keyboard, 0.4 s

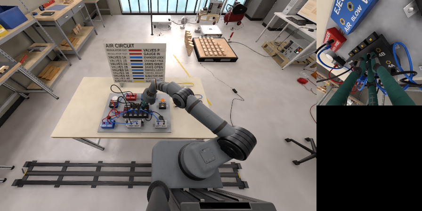R -142 782 500, -43 90 1, 90 43 3, 15. Base. Head 0 57. Camera 843, 0 84 54, 100 0 0

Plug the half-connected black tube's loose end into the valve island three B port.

> a2 r13 w4 z15
